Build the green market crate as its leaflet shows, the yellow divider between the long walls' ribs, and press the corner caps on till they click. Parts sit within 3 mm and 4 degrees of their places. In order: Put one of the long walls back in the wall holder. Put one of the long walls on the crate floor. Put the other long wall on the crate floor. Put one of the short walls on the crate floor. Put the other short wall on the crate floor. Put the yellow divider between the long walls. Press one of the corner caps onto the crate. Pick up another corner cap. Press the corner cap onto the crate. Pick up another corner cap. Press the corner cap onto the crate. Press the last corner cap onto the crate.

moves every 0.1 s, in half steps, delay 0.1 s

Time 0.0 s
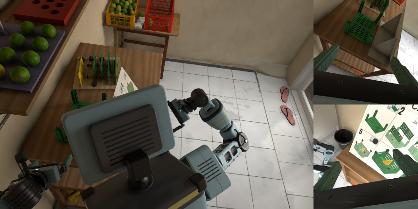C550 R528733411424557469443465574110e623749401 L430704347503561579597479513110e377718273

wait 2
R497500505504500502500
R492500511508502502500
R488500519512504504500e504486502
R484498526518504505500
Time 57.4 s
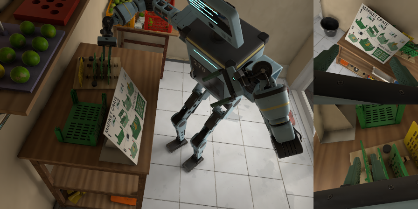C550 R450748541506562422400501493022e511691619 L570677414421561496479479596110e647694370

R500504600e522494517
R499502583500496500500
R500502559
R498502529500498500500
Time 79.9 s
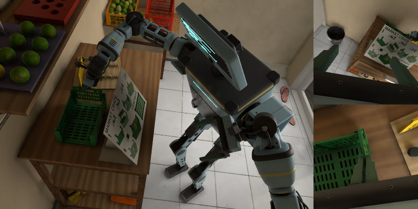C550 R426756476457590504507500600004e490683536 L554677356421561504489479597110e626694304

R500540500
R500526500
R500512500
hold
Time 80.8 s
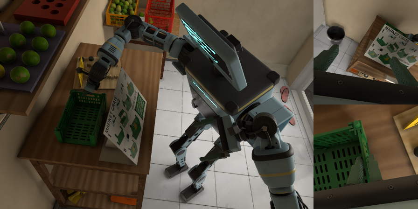C550 R426764476457590503507500600021e488687535 L554677356421561504489479597110e626694304

hold
hold
R504474500
R508448502500502500500
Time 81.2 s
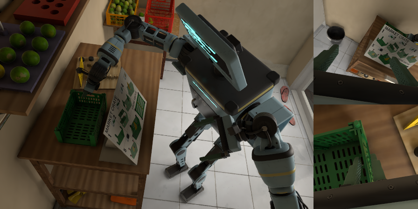C550 R426764476457590503507500600022e488687535 L554677356421561504489479597110e626694304

R513428513500508500500
R519428530500518500522
R515454546500528500500
R510484559501534498500
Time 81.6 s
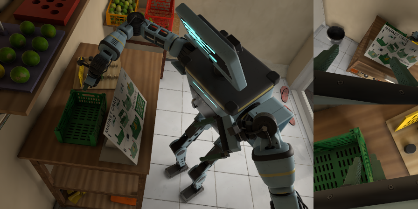C550 R428750479456590506514500599024e492685540 L554677356421561504489479597110e626694304

R510498565501536498500
R510498565500536500500e517500524
R510498565500538500500
R510498565500538500500
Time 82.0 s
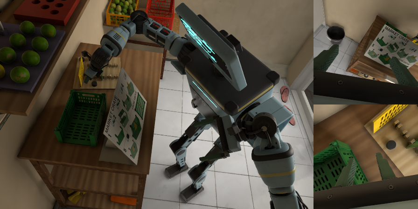C550 R430748492460590517539500592044e495685546 L554677356421561504489479597110e626694304

R510500565501536498500
R510500564501536498500
R510500564500538500500
R512500564500538500500
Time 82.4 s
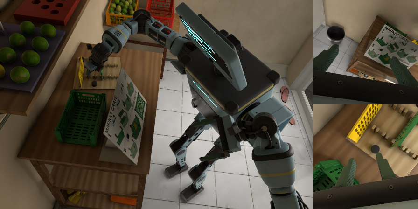C550 R433748508468590528565500576044e500688551 L554677356421561504489479597110e626694304

R512498564501536498500
R513498563501536498500
R511498562500536500500
R511500562500536500500
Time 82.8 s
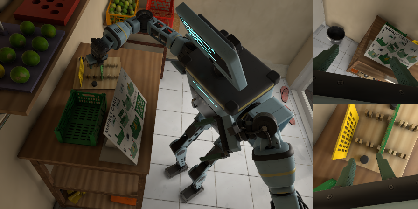C550 R435747520476590535581499558044e503689554 L554677356421561504489479597110e626694304

R512500564500538500500
R513498563501538498500
R513498563501536498500
R511498557500534500500
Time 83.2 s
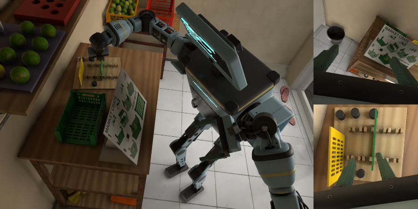C550 R437747533487590541594499533044e506691557 L554677356421561504489479597110e626694304

R510500547500528500500
R507500535500522500500
R503500517
R502498505
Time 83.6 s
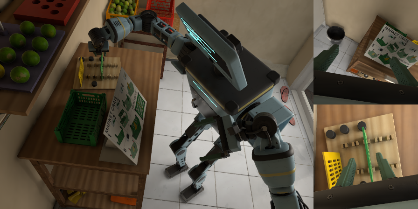C550 R439747544496591542599499511044e508692559 L554677356421561504489479597110e626694304

R500498500503500499500
hold
R500502500500500500500
R499504502500500500478
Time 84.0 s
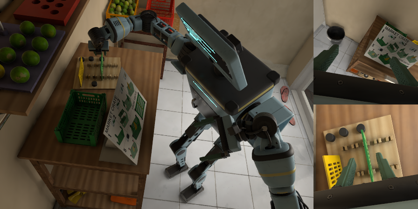C550 R439746544497590543599498511044e508692559 L554677356421561504489479597110e626694304

R498520513
R498540521
R498556526501500503500
R500558522
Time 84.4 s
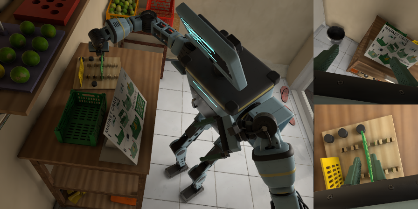C550 R439751547497590543599498511022e508692559 L554677356421561504489479597110e626694304

R500552513
R499540506
R499522502
hold
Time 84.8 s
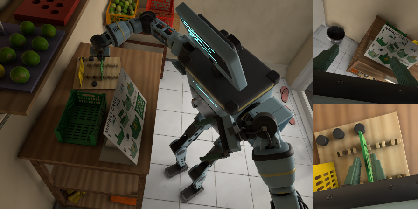C550 R439762550496590544599499510022e508694559 L554677356421561504489479597110e626694304

hold
R501500498500500500478
hold
R500500500
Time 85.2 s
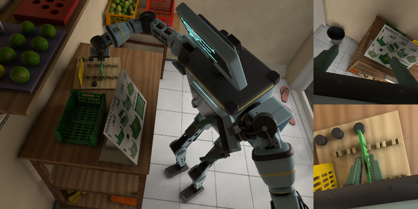C550 R439763550496590544599500510009e508694559 L554677356421561504489479597110e626694304

hold
hold
hold
R500472500
R500440500
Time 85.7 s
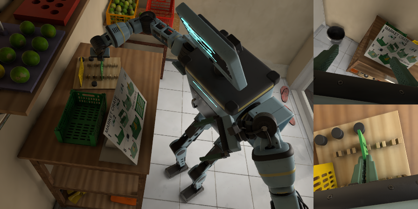C550 R439762550496590544599499510004e508694559 L554677356421561504489479597110e626694304

R500412500
R500396500
R499388497
R499392493
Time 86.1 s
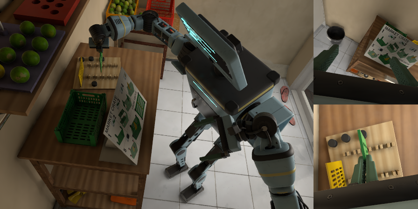C550 R438742550495590543599500511004e510693561 L554677356421561504489479597110e626694304

R494412463500490500500
R489438429500480500500
R484466402501472498500e468470470 Le500498500
R483486391501468498500
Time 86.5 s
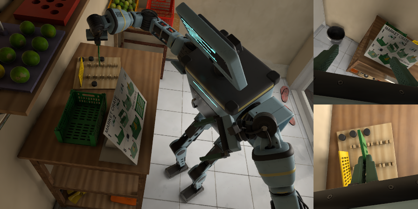C550 R437726540491590543598500520004e507689558 L554677356421561504489479597110e626694304

R484492386500468500500
R484498386500468500500
R483496388499466502500
R482496385497466501500
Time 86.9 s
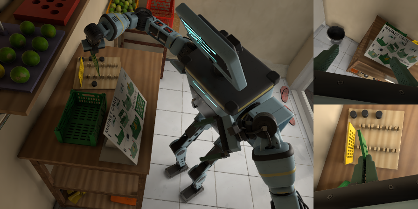C550 R434724515481590540590499544004e499683549 L554677356421561504489479597110e626694304

R483498386498468499500e464474443
R483500386500468500500e464476439
R483500386500466500500e465480435
R484504385500466500500e467482432
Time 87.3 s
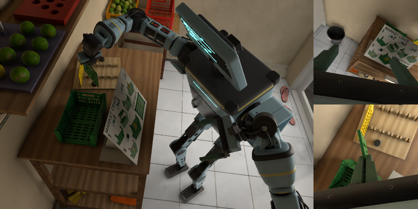C550 R430724491472590534577499564004e491678537 L554677356421561504489479597110e627694304

R484504385499468502500e472484432
R484506386499468502500e473488428
R484510386500466500500
R483510386500466500500
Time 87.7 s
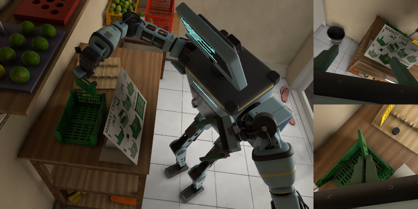C550 R427726466465590526559499581004e484675522 L554677356421561504489479597110e627694304

R484512385498468499500
R484512385497468501500
R484514385499468502500
R485514387499466502500
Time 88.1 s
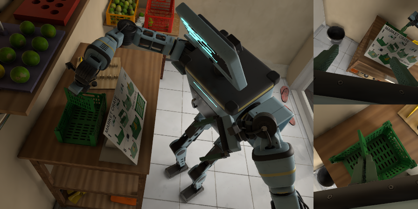C550 R424729441460590516537500593004e480675504 L554677356421561504489479597110e627694304

R485514387500466500500
R486512390499468502500e503506410
R488512409499474502500
R491506433499480502500
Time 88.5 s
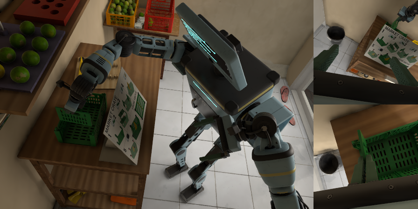C550 R422732417458590506514500599004e480678485 L554677356421561504489479597110e627694304

R495502466
R498500490
R497500501500500500500
hold
